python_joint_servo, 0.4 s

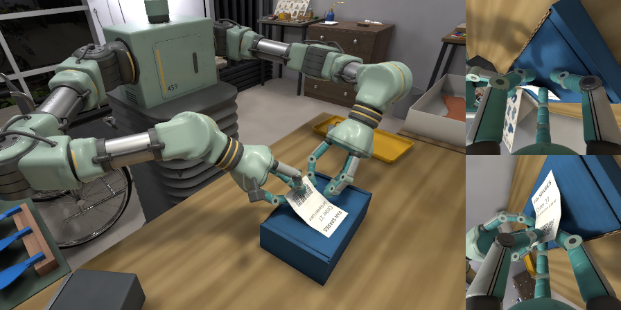R joints 81 48 -85 113 -132 47 43, 583 -87 109, 55 59 -59, -68 -8 -72, 0, tips 0 -9 145, 5 2 146, -4 0 144. L joints 83 13 -74 56 -103 95 91, 609 -20 92, -10 -56 -82, 16 81 -57, 27, tips 0 21 146, 19 -11 147, -19 -11 147. Torso joints 266. Base. Camera 806 -463 485, -61 56 -56, 70 71 -5
right.servo_j([1.415, 0.830, -1.490, 1.977, -2.308, 0.822, 0.757])
right.gripper.move(0.000)
right.move_thumb(0.000, -0.009, 0.145)
right.move_index(0.005, 0.002, 0.146)
right.move_middle(-0.004, 0.000, 0.144)
left.servo_j([1.453, 0.234, -1.294, 0.985, -1.790, 1.661, 1.587])
left.gripper.move(0.027)
left.move_thumb(0.000, 0.021, 0.146)
left.move_index(0.019, -0.011, 0.147)
left.move_middle(-0.019, -0.011, 0.147)
torso.move(0.266)
base.move(0.000, 0.000, 0.000)

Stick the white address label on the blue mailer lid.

right.servo_j([1.505, 0.799, -1.538, 1.894, -2.118, 0.839, 0.677])
right.gripper.move(0.044)
right.move_thumb(0.000, 0.019, 0.124)
right.move_index(-0.033, -0.019, 0.105)
right.move_middle(0.029, -0.017, 0.108)
left.servo_j([1.447, 0.230, -1.296, 0.979, -1.789, 1.661, 1.585])
left.gripper.move(0.036)
left.move_thumb(0.000, 0.035, 0.150)
left.move_index(0.020, -0.011, 0.147)
torso.move(0.263)
